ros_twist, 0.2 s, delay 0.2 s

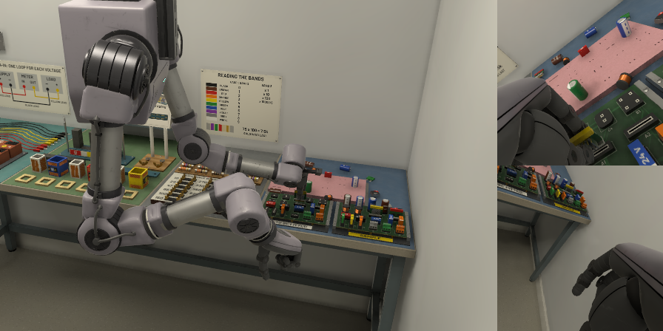R 369 -215 156, 1 0 -100, 82 58 1, 27, tips 15 18 124, 23 75 126, 5 43 74, -11 40 66, -27 37 59. L 493 358 47, 3 3 -100, -24 -97 -4, 3, tips 15 -38 124, 21 -56 126, 5 -56 125, -12 -43 56, -28 -40 51. Base. Camera 277 -1120 844, 2 91 -42, 100 -1 3

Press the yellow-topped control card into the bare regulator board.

right_twist: {linear: {x: 0.000, y: 0.000, z: 0.000}, angular: {x: 0.00, y: 0.00, z: 0.00}}
right_gripper: {position: 0.026}
right_thumb: {thumb_x: 0.000, thumb_y: 0.000, thumb_z: 0.000}
right_index: {index_x: 0.000, index_y: 0.000, index_z: 0.000}
right_middle: {middle_x: 0.000, middle_y: 0.000, middle_z: 0.000}
right_ring: {ring_x: 0.000, ring_y: 0.000, ring_z: 0.000}
right_little: {little_x: 0.000, little_y: 0.000, little_z: 0.000}
left_twist: {linear: {x: 0.006, y: 0.001, z: -0.020}, angular: {x: 0.00, y: 0.00, z: 0.00}}
left_gripper: {position: 0.000}
left_thumb: {thumb_x: 0.000, thumb_y: 0.000, thumb_z: 0.000}
left_index: {index_x: 0.000, index_y: 0.000, index_z: 0.000}
left_middle: {middle_x: 0.000, middle_y: 0.000, middle_z: 0.000}
left_ring: {ring_x: 0.000, ring_y: 0.000, ring_z: 0.000}
left_little: {little_x: 0.000, little_y: 0.000, little_z: 0.000}
cmd_vel: {linear: {x: 0.000, y: 0.000}, angular: {z: 0.00}}
